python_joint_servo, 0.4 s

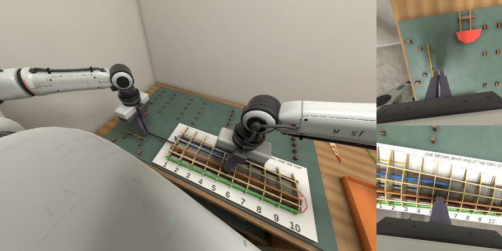R joints 104 6 -110 102 -79 69 -98, 365 29 74, 0 1 -100, 16 -99 -1, 0. L joints 80 92 -91 123 85 -81 130, 322 418 56, 0 0 -100, 99 16 0, 6. Torso joints 399. Base. Head 34 49. Camera 134 44 505, 55 37 -75, 56 -83 0
right.servo_j([1.818, 0.108, -1.916, 1.775, -1.377, 1.208, -1.709])
right.gripper.move(0.000)
left.servo_j([1.405, 1.612, -1.581, 2.141, 1.478, -1.418, 2.270])
left.gripper.move(0.006)
torso.move(0.399)
base.move(0.000, 0.000, 0.000)
head.move(0.598, 0.849)

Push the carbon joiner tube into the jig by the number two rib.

right.servo_j([1.812, 0.105, -1.923, 1.771, -1.381, 1.206, -1.709])
left.servo_j([1.400, 1.574, -1.574, 2.165, 1.470, -1.425, 2.332])
left.gripper.move(0.007)
